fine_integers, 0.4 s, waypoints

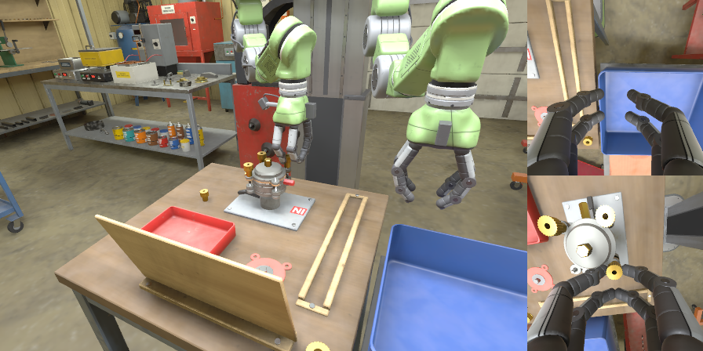R 378 56 956, 0 0 -100, -99 12 0, 16, tips 19 -16 146, 18 16 146, -18 5 142, -18 -6 142. L 482 336 980, 0 0 -100, 0 100 0, 32, tips 18 24 146, 18 -24 146, -18 -24 146, -18 24 146. Base. Camera 975 296 1251, -78 -42 -47, -45 89 -5
37803,5585,95575,-20844,23485,-2,1633,1868,-1640,14627,1842,1593,14591,-1842,527,14185,-1842,-580,14173,48204,33641,98017,59,31414,6,3167,1843,2409,14650,1843,-2359,14630,-1842,-2357,14630,-1842,2351,14629,0,0,0

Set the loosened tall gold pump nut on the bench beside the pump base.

36259,5077,95646,-29200,11555,15,180,1854,161,13920,1842,-859,13503,-1842,-747,13600,-1842,630,13582,48195,33692,98004,59,31419,0,3168,1842,2413,14649,1842,-2386,14698,-1842,-2386,14698,-1842,2385,14698,-35,12,0
